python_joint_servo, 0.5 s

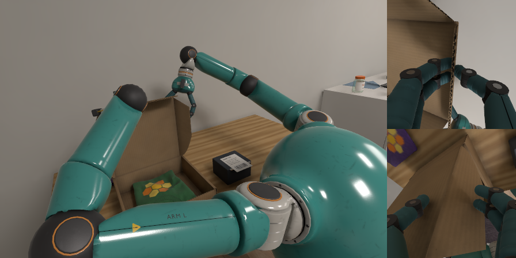R joints 133 54 -57 75 116 -98 -154, 548 -43 1079, -1 44 -90, -82 -51 -24, 65, tips 0 -41 146, 12 41 147, -12 40 147. L joints 126 94 -56 120 -105 54 47, 588 182 1166, 86 -39 -32, 29 -13 95, 0, tips 0 10 145, 12 -4 145, -12 -5 145. Torso joints 323. Base. Camera -27 561 1362, 59 -71 -39, -79 -61 -9
right.servo_j([2.320, 0.945, -0.994, 1.305, 2.019, -1.710, -2.681])
right.gripper.move(0.065)
right.move_thumb(0.000, -0.041, 0.146)
right.move_index(0.012, 0.041, 0.147)
right.move_middle(-0.012, 0.040, 0.147)
left.servo_j([2.192, 1.646, -0.971, 2.099, -1.837, 0.938, 0.813])
left.gripper.move(0.000)
left.move_thumb(0.000, 0.010, 0.145)
left.move_index(0.012, -0.004, 0.145)
left.move_middle(-0.012, -0.005, 0.145)
torso.move(0.323)
base.move(0.000, 0.000, 0.000)

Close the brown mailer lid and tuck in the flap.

right.servo_j([2.320, 0.945, -0.994, 1.302, 2.019, -1.711, -2.683])
right.move_thumb(0.000, -0.042, 0.146)
right.move_index(0.012, 0.040, 0.146)
right.move_middle(-0.012, 0.041, 0.147)
left.servo_j([2.064, 1.702, -0.976, 2.210, -2.116, 0.773, 1.024])
left.gripper.move(0.001)
left.move_thumb(0.000, -0.007, 0.136)
left.move_index(0.012, 0.007, 0.140)
left.move_middle(-0.012, 0.005, 0.141)
